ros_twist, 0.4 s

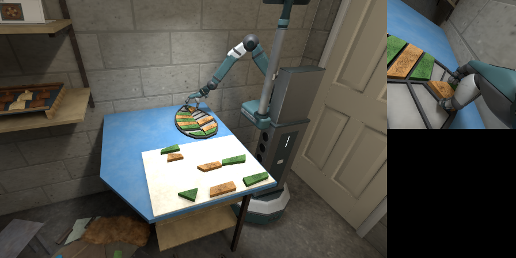R 351 485 41, 3 14 -99, 59 80 13, 51, tips 15 13 125, 21 80 126, 4 79 126. Base. Camera -916 915 711, 79 -28 -54, -32 -95 2

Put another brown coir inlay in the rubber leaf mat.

twist: {linear: {x: -0.001, y: -0.002, z: 0.055}, angular: {x: 0.00, y: 0.00, z: 0.00}}
gripper: {position: 0.051}
thumb: {thumb_x: 0.000, thumb_y: 0.000, thumb_z: 0.000}
index: {index_x: 0.000, index_y: 0.000, index_z: 0.000}
middle: {middle_x: 0.000, middle_y: 0.000, middle_z: 0.000}
cmd_vel: {linear: {x: 0.000, y: 0.000}, angular: {z: 0.000}}
